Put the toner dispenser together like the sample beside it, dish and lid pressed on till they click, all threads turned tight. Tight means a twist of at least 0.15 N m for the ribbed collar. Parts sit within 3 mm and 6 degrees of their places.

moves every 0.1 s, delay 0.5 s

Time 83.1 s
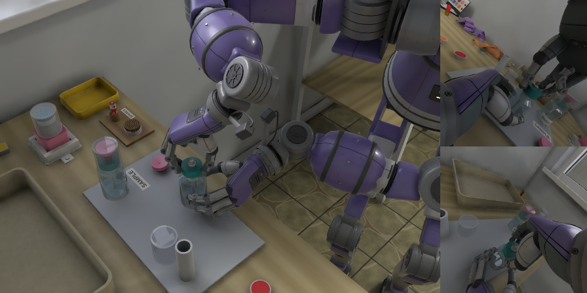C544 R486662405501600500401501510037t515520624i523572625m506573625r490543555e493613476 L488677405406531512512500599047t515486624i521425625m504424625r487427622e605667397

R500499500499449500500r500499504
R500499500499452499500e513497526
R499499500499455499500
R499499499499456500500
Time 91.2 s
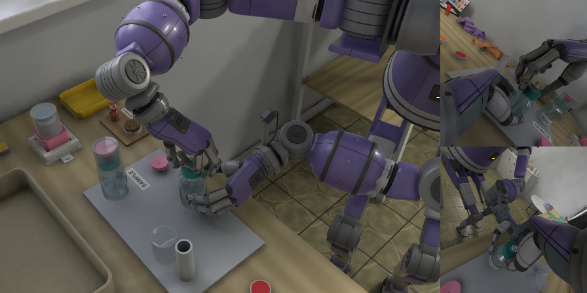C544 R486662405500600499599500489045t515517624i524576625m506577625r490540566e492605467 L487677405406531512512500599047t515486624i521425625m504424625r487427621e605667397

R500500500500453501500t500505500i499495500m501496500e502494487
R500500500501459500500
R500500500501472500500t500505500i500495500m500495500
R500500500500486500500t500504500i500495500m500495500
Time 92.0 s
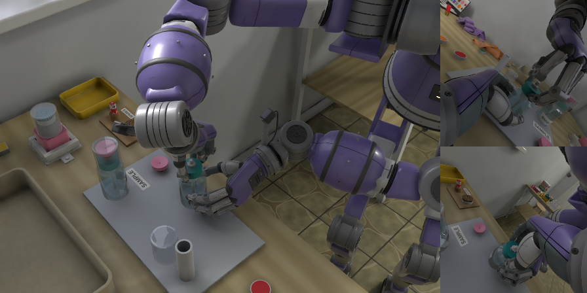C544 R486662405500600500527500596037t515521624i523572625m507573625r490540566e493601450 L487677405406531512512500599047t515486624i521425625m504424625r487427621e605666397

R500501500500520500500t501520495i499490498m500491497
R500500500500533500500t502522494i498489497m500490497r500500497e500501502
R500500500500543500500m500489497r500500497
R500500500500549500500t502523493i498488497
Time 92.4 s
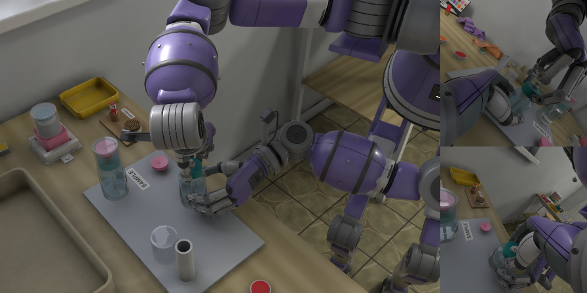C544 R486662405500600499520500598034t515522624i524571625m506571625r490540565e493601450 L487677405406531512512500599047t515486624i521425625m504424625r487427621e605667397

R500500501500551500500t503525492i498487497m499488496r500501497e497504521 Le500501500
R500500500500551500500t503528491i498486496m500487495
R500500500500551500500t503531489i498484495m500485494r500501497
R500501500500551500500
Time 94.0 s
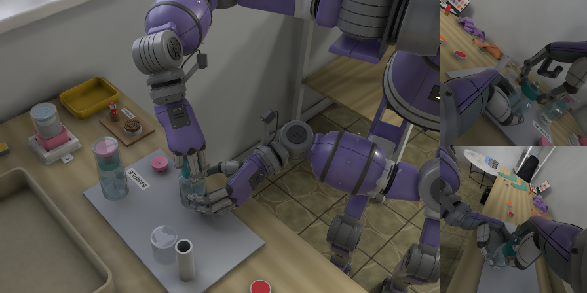C544 R486662405499600501520501402031t515524624i524570625m506570625r490542556e501614498 L488677405406531512513500599047t515486624i521425625m504424625r488427621e605668397

R499501499500550500500
R499501500500551500500
R499501500500553501500e481486455
R499501500501552501500e483482449 Le501497501
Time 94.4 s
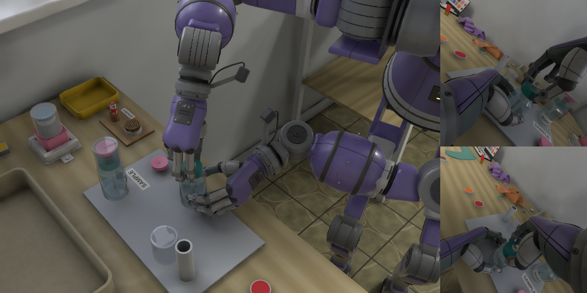C544 R486663405500600501452501412031t515524624i524570625m506570625r490542556e503615501 L488677405406531512513500599047t514486624i520424625m504424626r487426621e605667397

R499501500501545500500t505531489r500501499
R499500500501537500500
R499500500502532500500
R499501500502529500500
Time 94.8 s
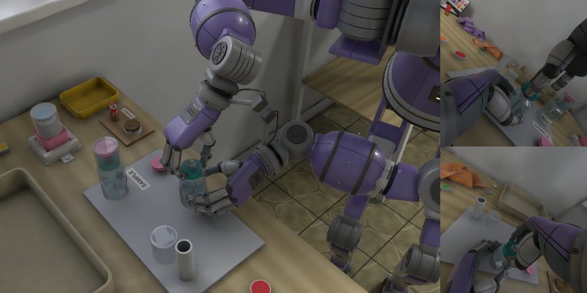C544 R486663405501600499405501469031t514524624i524570625m506570625r490542556e497611488 L487677405406531512512500599047t515486624i520424625m503424626r487427621e605667397

R500501500501529500500e498493473 Le500500499
R500500501501528500500
R499500501501527500500 L500500499500499500500
R500500500500493500500t511530489 L500500500500500500500
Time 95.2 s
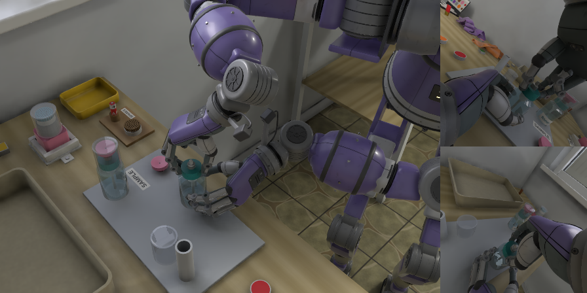C544 R486663405501600499403501525031t514524624i524570625m506570625r490543555e492606472 L487677405406531512513500599047t515486624i520424625m503424626r487426621e605667397

hold
Rt513531489
hold
hold
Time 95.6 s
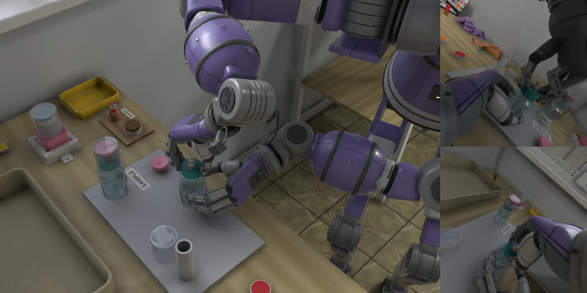C544 R486663405500600499421501562031t509525623i525569625m507571625r490543555e492604462 L487677405406531513513500599047t513486624i521425625m504424626r487426621e605667397

Rt506521494i498489497m499490497 Lt502476495i500513497m501507498r500503500
Rt501505499i499497499m500497499 L500500500500499500500t500494500i500503500m500502500r500501500
Rt500499500i500501500m500501500 Lt500501500i500499500m500499500r500499500
R500500500500501500500t500499500i500502500m500502500 Lt500501500i500499500m500499500r500499500
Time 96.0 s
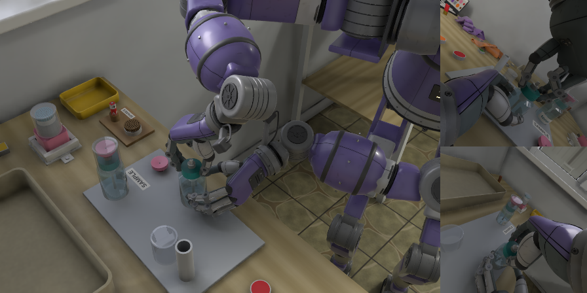C544 R486663405500600499412500548031t513524624i525570625m507571625r490543555e492605465 L487677405406531513514500599047t514486624i520424625m503424626r487426621e605667396

Rt501499500i500502500m500502500 Lt500501500i500498500m500498500r500498500
R500497500t501498500i500502500m500502500 L501499500t500502500i500498500m500497500r500497500
R500487500t501492500i500506500m500507500r500499503 L508495499t500505500i500494500m500494500r500492500
R499476500t501495500i499504500m500504500r500498505 L516491498t501508500i500489500m500490500r500487500
R496472504500497500500t501496500i499503500m500503500r500499505 L523488498t501506500i500491500m500492499
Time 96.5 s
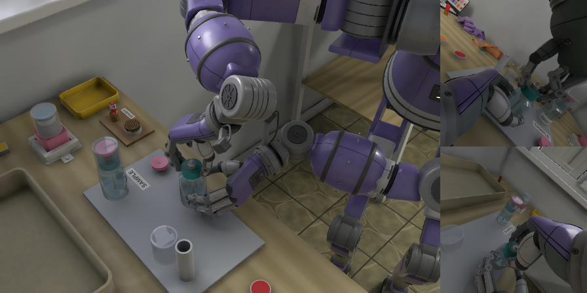C544 R486663405500600499413501549035t512522624i525571625m506573625r490543555e492605465 L488677405406531513513499599051t514488624i521423625m504422626r487425621e605667397

R491476511500494500500t501500500m500499500r500499505 L525487497t501503500i500495500e517507485
R481491521500491500500r500499505 L521489498t500499500
R473508530500489500500t501500500r500499504 L514492499t500499500
R470522533500488500500r500499503 L508497500
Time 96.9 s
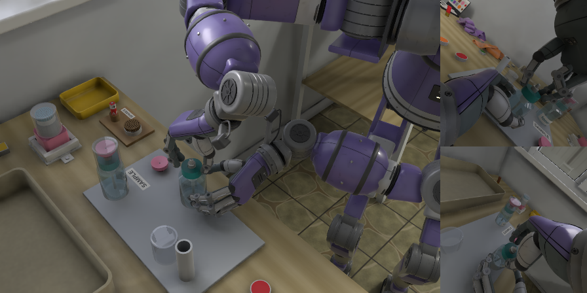C544 R486657405500600499413501549046t513516624i525576625m506578625r490542558e492604466 L491674404406531512513500599061t514493624i521416626m504416626r487417622e607668395

R472530531500488500500 L505499501
R477536525500488501500
R481539521500488501500
R488534514500490501500
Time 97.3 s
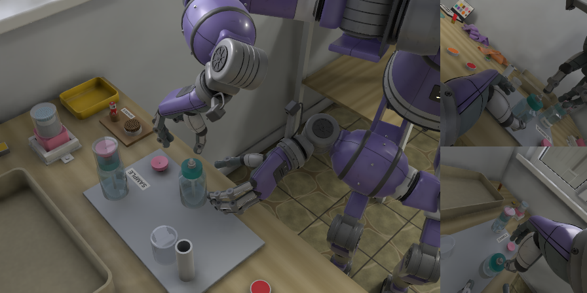C544 R479653413501600499407501538046t514516624i524577625m506577625r490541564e494607479 L500670403406531512513499599068t515495624i521412626m504411625r487411621e613671390

R494526507500493500500e506507510
R498517502500496500500
R499509500500498500500
R500504500
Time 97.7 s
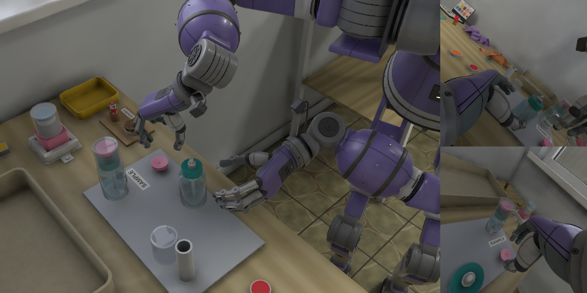C544 R469668425500600500402500520046t515516624i524577625m506577625r490540566e500613495 L501670403406531512513500599068t515495624i521412626m504411625r487411621e614671390

hold
hold
hold
R500505500
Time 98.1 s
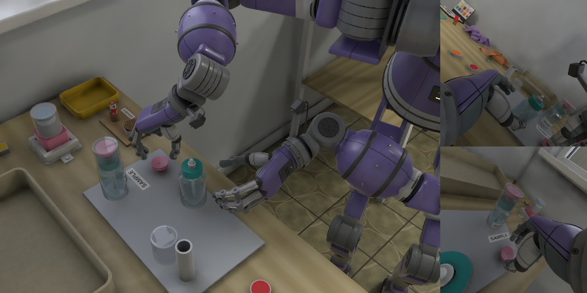C544 R467676427500600500401500513046t515516624i524577625m506577625r490540566e501615498 L501670403406531512513500599068t515495624i521412626m504411625r487411621e614672390

R500509501t500502500i500497500m500498500
R500511501t500505500i500495500m500496500
R500511500i500495500m500496500
R500509500t500504500i500495500m500496500
R500506501t500503500i500495500m500496500
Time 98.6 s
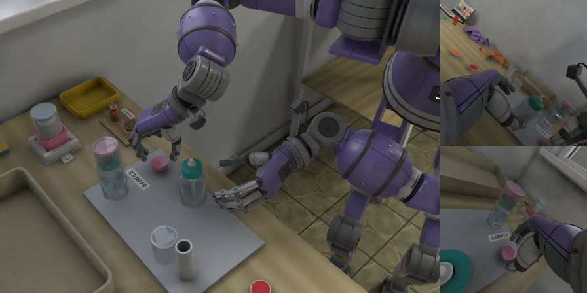C544 R467676427500600500401500513046t515516624i524577625m506577625r490540566e501615498 L501670403406531512513500599068t515495624i521412626m504411625r487411621e614672390

R500503500t500503500i500495500m500496500
Rt500500501i500498500m500496500
Rt500499500i500501500m500496500
Rt501507499i499496499m500498499
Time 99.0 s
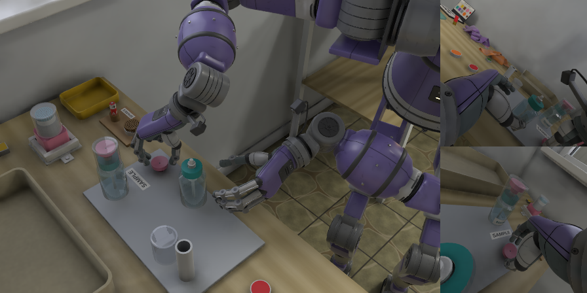C544 R467681427500600500401500513038t515520624i524572625m506574625r490540566e501615497 L501670403406531512513500599068t515495624i521412626m504411625r487411621e614672390

Rt502523494i498489497m500492497r500500498
Rt503530491i498485496m499489496r500500497
R500498500t502527492
R501487499t502527492i498484496m499487496r500500497
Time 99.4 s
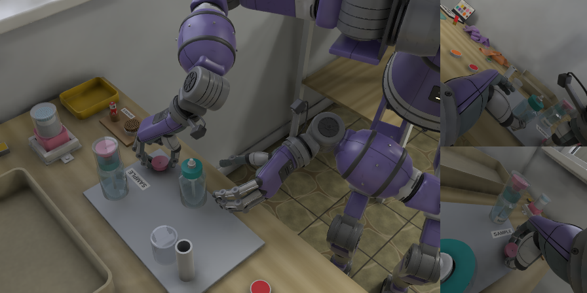C544 R467682427500600500401500513034t515521625i524569626m506569625r490540566e501615497 L501670403406531512513500599068t515495624i521412626m504411625r487411621e614672390

R503474497t502528491m500486495r500500497
R509464491i498484495
R516458483500499500500t503530490r500501497
R521458477t503534488i498483494m500485494
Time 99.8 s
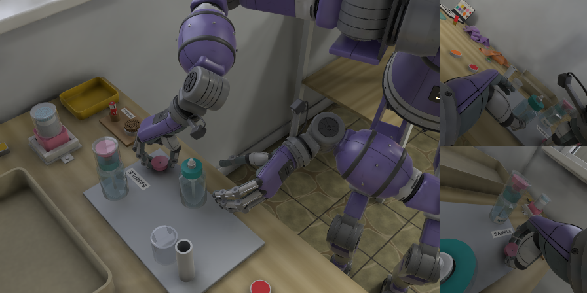C544 R467682427500600500401500513030t515524624i523568625m506569625r490540563e501615497 L501670403406531512513500599068t515495624i521412626m504411625r487411621e614672390

R524461474t504537485i498481493m499483493r500501497
R526466472t504538484e488485468
R526470471500500500500r500501498e489481465 Le501498501
R522480476m500482493e493483470
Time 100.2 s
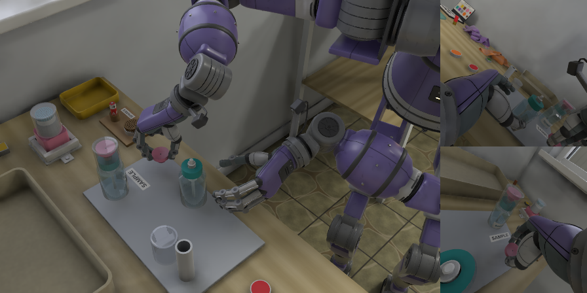C544 R470670424500600500401500513029t515523624i523567625m506568625r490540560e500614496 L501670403406531512513500599068t515495624i521412626m504411625r487411621e614672390

R517488482 L500501500
R510496489
R504501495
hold
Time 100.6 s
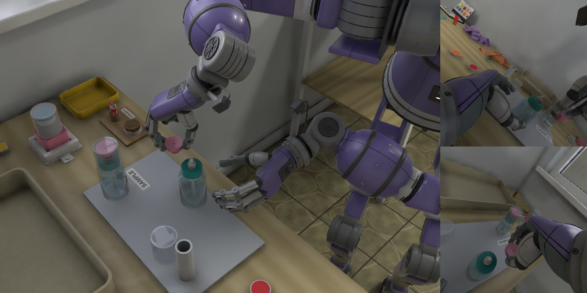C544 R480654413500600500401500512028t514525624i525566625m505569625r490542557e495608483 L501669403406531512513500599068t515495624i521412626m504411625r487411621e614671390

R501501499t505536485m500481491r500501499
hold
R500500500
hold
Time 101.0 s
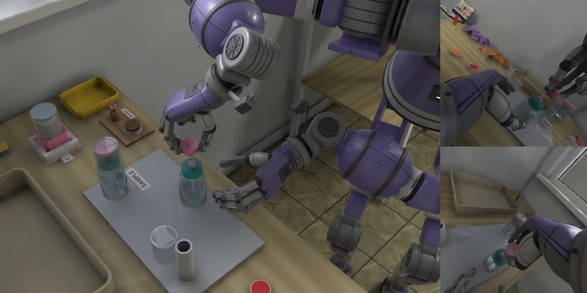C544 R486650406500600500401500512028t514525624i525566625m505569625r490542556e493604476 L501670403406531512513499599068t515495624i521412626m504411625r487411621e614672390

R500503498
R500506496
R500507497
R500507499
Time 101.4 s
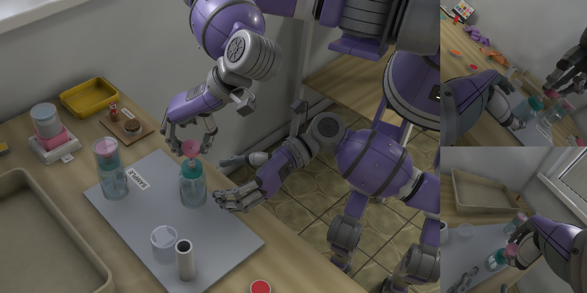C544 R486650406500600500401500512027t514525624i525566625m505569625r490543555e493604476 L501670403406531512513500599068t515495624i521412626m504411625r487411621e614672390

R500507500
R500506500
Ri496481493m501481492
R500501500
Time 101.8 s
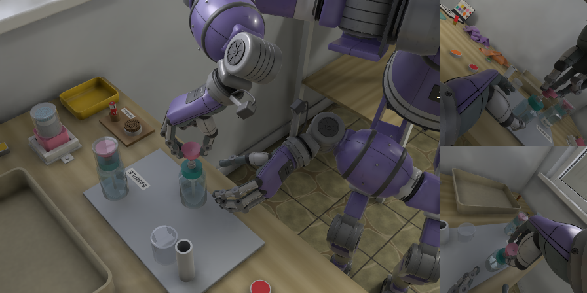C544 R486652405500600500401500512027t514525624i525566625m505569625r490543555e493604475 L501670403406531512513500599068t515495624i521412626m504411625r487411621e614672390

hold
hold
R500500500500499500500t502520495i498490497m500490497
Rt500501500i500499500m500499500
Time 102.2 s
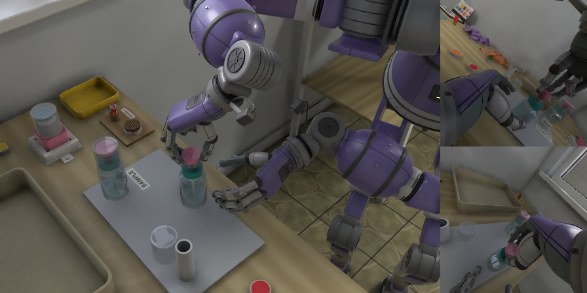C544 R486654404500600500401500512028t514525624i525566625m505569625r490543555e493605475 L501670403406531512513500599068t515495624i521412626m504411625r487411621e614672390

Rt500499500i500501500m500501500
Rt500499500i500502500m500502500
R500500500t500499500i500502500m500502500
Rt500498500i500503500m500502500
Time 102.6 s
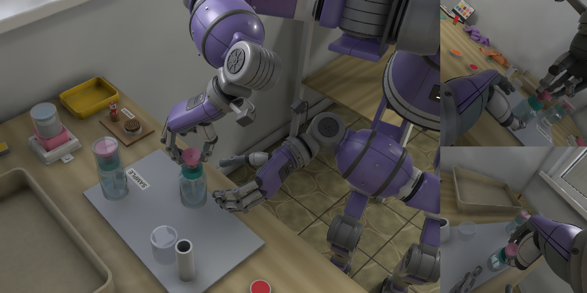C544 R486654404500600500401500512028t514524624i525566625m506569625r490543555e493605475 L501670403406531512513500599068t515495624i521412626m504411625r487411621e614672390

Rt501494500i499508500m500508500r500498504
R500498500t501495500i499507500m500507500r500497506
R500491500t501497500m500504500r500497507
R500485500t501505500i499496500m501496500r500499508
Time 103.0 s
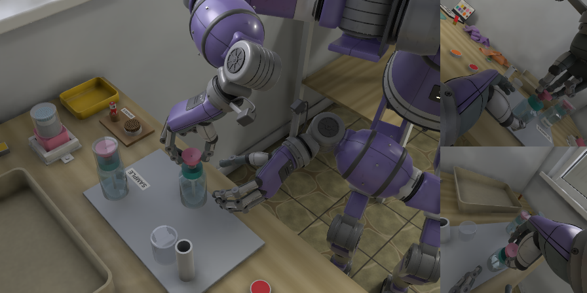C544 R486654404500600500401500511033t514521624i525568625m506571625r490543555e493605475 L501670403406531512513500599068t515495624i521412626m504411625r487411621e614672390

R500487500t500511500i500489500m501489500r500500505
R500494500t500513500i500488500m500488500
Rt500511500i500488500m500488500
Rt500509500i500494500m500489500
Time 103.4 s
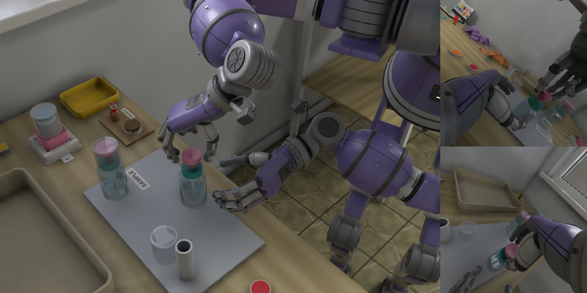C544 R486653405500600500401500511045t515517624i524576625m506578625r490540561e493605475 L501670403406531512513500599068t515495624i521412626m504411625r487411621e614672390

Rt500503500i500495500m500495500
Rt500503500m500496500
Rt501507498i499494499m500496498
Rt500501500i500499500m500499500
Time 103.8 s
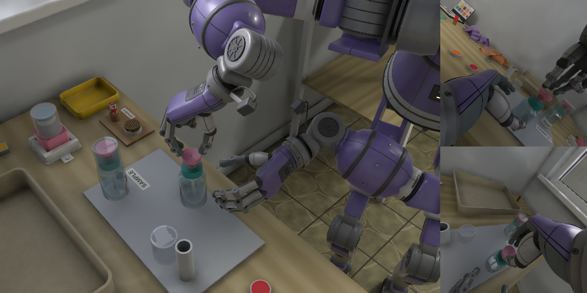C544 R486649405500600500401500511020t515529624i524563626m506566625r490540566e493604475 L501670403406531512513500599068t515495624i521412626m504411625r487411621e614672390

Rt500501500
Rt499498501
R500501500
hold
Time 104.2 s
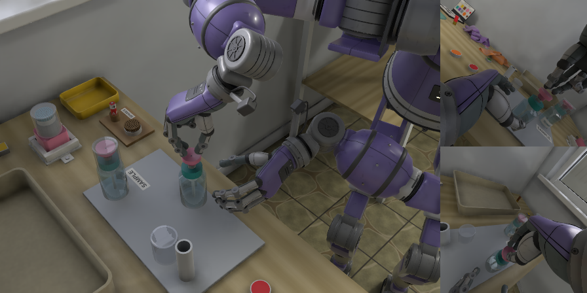C544 R486649405500600500401500511008t515535624i524558625m506558625r490540566e493604475 L501670403406531512513500599068t515495624i521412626m504411625r487411621e614672390

hold
hold
R500503500
R500507500
R500509500
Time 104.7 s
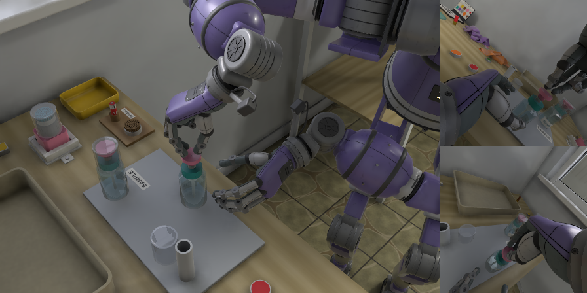C544 R486649405500600500401500511008t515535625i524558626m506559625r490540566e493604475 L501670403406531512513500599068t515495624i521412626m504411625r487411621e614672390

R500508500
R500509500
R500512500i500501500
R500515500
R500516501
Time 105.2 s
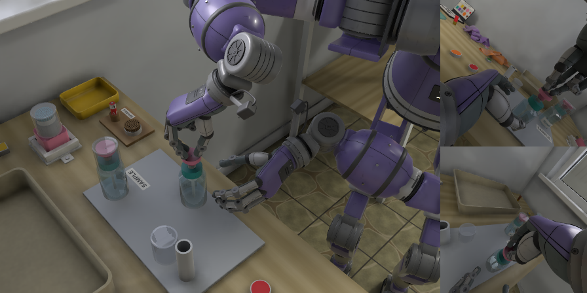C544 R486651404500600500401500511008t515535625i524558626m506558625r490540566e493605475 L501670403406531512513500599068t515495624i521412626m504411625r487411621e614672390

R500516501t501501500
hold
hold
R500506501i500502501
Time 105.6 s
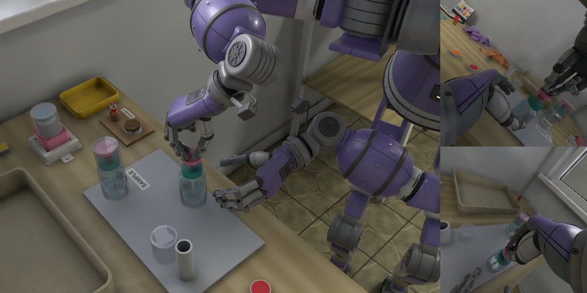C544 R486652404499600499401499511008t515535624i524557625m506558624r490540566e493605475 L501670404406531512513500599068t515495624i521412626m504411625r487411621e614672390

R500496501t501498500i500506501m500505502
R500485500501501500500t500491500i500512500m500511501
R499472497t500485500i500516499m500516500
R497465489t500482500i500516499m500516499e500484488
R493464480t500482500i500515500m500515500e500480480
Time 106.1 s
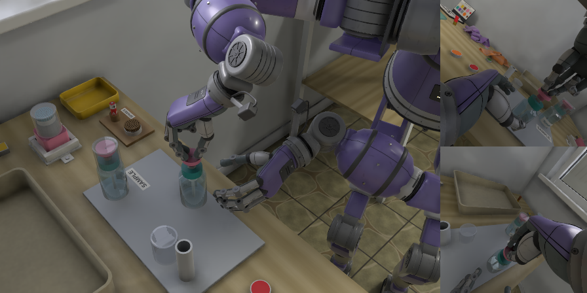C544 R486652404500600499401500511008t515535624i524558625m506558625r490540566e493605475 L501670404406531512513500599068t515495624i521412626m504411625r487411621e614672390

R489477469t500488500m500510500e500483471
R486495460e500489466
R486513459e501494465
R486525460
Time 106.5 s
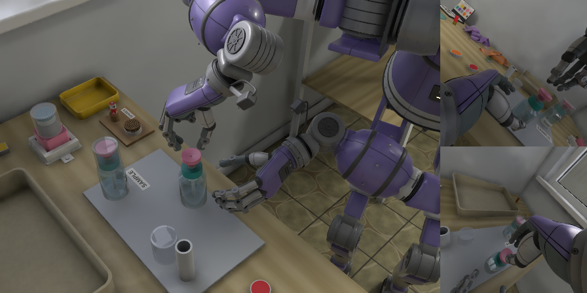C544 R486642403500600500401500512037t515522625i524574625m506574625r490540566e493601473 L501670404406531512513500599068t515495624i521412626m504411625r487411621e614672390

R488536467
R491542474
R493546480
R495546486e501514485
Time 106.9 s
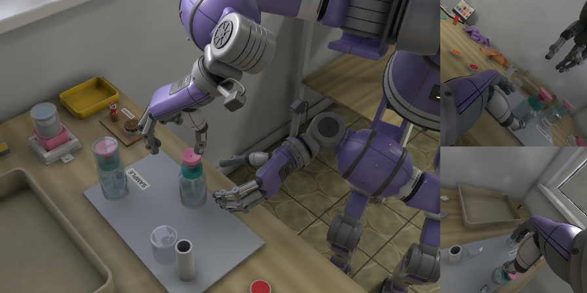C544 R480638387500600500401500512058t515510625i524583625m506583626r490540566e493596459 L501670403406531512513500599068t515495624i521412626m504411625r487411621e614672390

R497539492e501510490
R499527496
R500517499
R500510500
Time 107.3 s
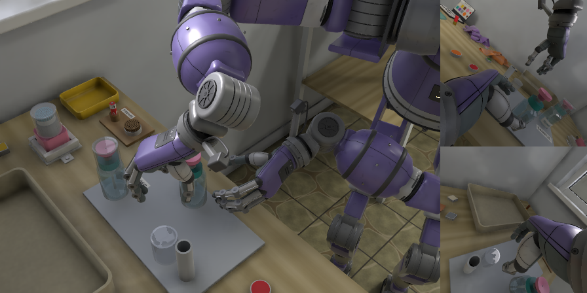C544 R475654375500600500401500512058t515510625i524583625m506584626r490540566e493600447 L501670403406531512513500599068t515495624i521412626m504411625r487411621e614671390

R500505500
hold
hold
hold
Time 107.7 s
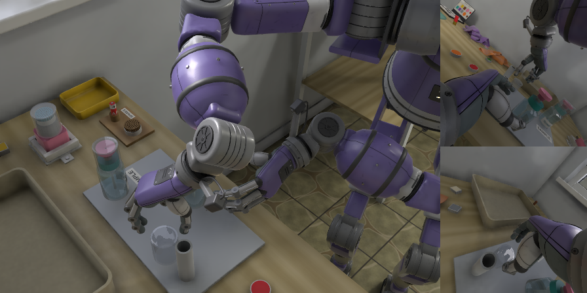C544 R474667373500600500401500512058t515510625i524583625m506584626r490540566e493604444 L501670403406531512513500599068t515495624i521412626m504411625r487411621e614672390

R500505500
R500510500t500504500i500497500m500497500
R500512500t500507500i500495500m500495500
R500510500i500495500m500495500
R500508500i500495500m500495500
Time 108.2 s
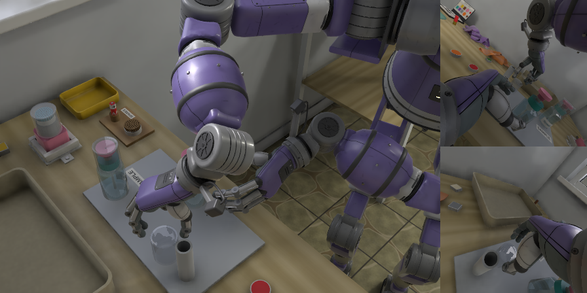C544 R474668373500600500401500512058t515510625i524583625m506584626r490540566e493605444 L501670403406531512513500599068t515495624i521412626m504411625r487411621e614672390

R500506500t500504500i500495500m500495500
R500504500i500495500m500495500
Rt500499500i500501500m500494500
Rt501514498i499494499m500494498r500500499
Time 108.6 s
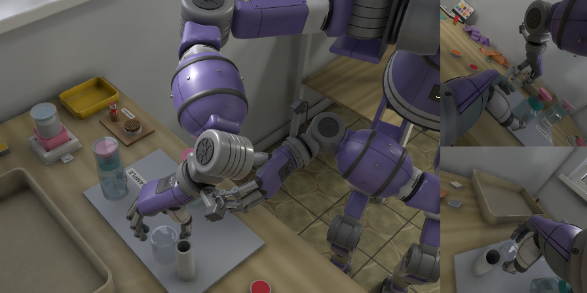C544 R474672373500600500401500512051t515515625i524580625m506580626r490540566e493607443 L501670403406531512513500599068t515495624i521412626m504411625r487411621e614672390

Rt502529493i499487498m499488496r500500497
Rt503541486i498481495m499483493
Rr500500497
R500498500t503539486i498479495m500480493r500500497
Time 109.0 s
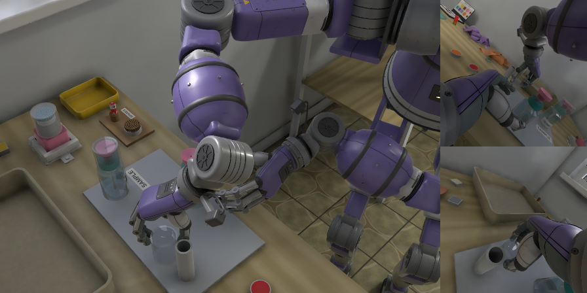C544 R474674373500600500401500512044t515516625i524576625m506575626r490540566e493607443 L501670403406531512513500599068t515495624i521412626m504411625r487411621e614672390

R500487501
R501474503r500500497
R503462509e498485512
R505455516r500501497e498482519 Le500500500
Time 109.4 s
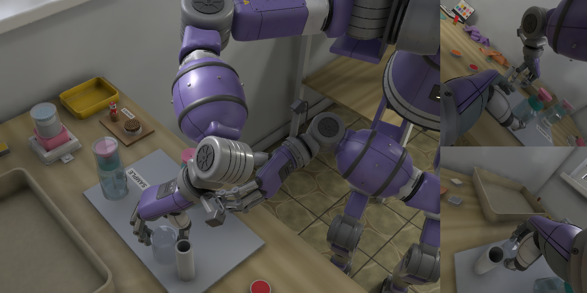C544 R474674373500600500401500512040t516520624i524575625m506574625r490540563e493607443 L501670403406531512513500599068t515495624i521412626m504411625r487411621e614672390

R508456523e498484524
R510458529
R511461534r500501498
R512466538
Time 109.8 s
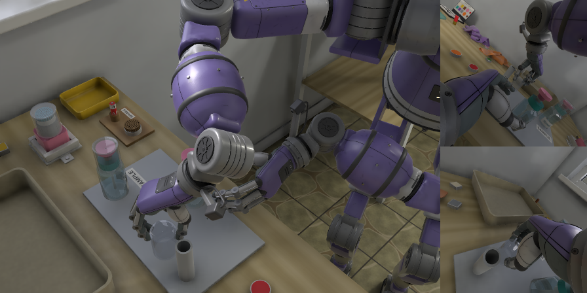C544 R475667374500600500401500512039t515520624i524574625m506574625r490540560e493604446 L501670403406531512513499599068t515495624i521412626m504411625r487411621e614671390

R513473540
R513479541
R511491533
R507502523
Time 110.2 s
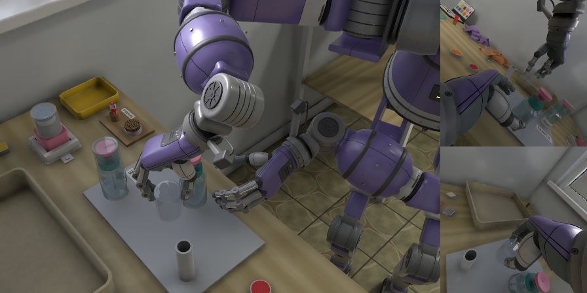C544 R479648385499600499401499512039t515520624i524574625m506574625r490541557e492599459 L501670403406531512513499599068t515495624i521412626m504411625r487411621e614671390

R504507512
R501507505
R500504501501500499500
hold
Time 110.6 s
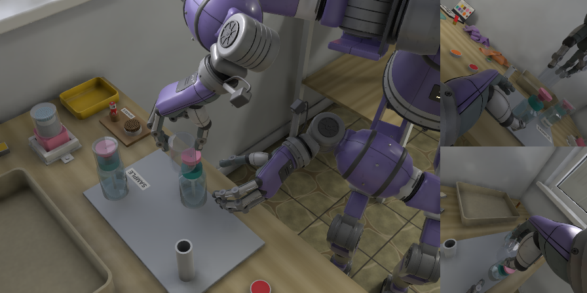C544 R484637401499600499401499512039t515520624i524574625m506574625r490542556e493600472 L501670403406531512513500599068t515495624i521412626m504411625r487411621e614671390

hold
R500506499
R501512499
R501520499
